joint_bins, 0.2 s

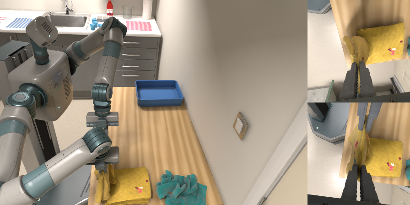R joints 79 70 -56 111 -69 105 -60, 479 -385 1017, -8 28 -96, 96 28 0, 7. L joints 132 -15 -113 93 -51 45 16, 447 -278 1017, 8 -28 -96, 96 28 0, 6. Torso joints 631. Base. Camera 704 -914 1798, -7 79 -61, 98 16 8

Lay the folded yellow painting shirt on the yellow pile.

125 123 122 123 121 122 124 11 121 129 122 126 124 125 124 11 130 128 128 128
